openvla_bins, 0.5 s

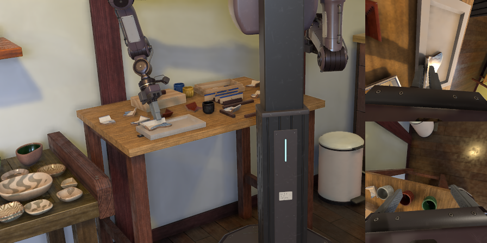R 570 -251 2283, 5 83 55, 69 37 -62, 110. L -98 -15 2001, 29 95 -13, 39 -24 -89, 11. Base. Camera 653, -6 -95 -32

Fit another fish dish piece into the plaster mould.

128 128 128 128 128 128 255 120 101 132 133 136 130 45 128 128 128
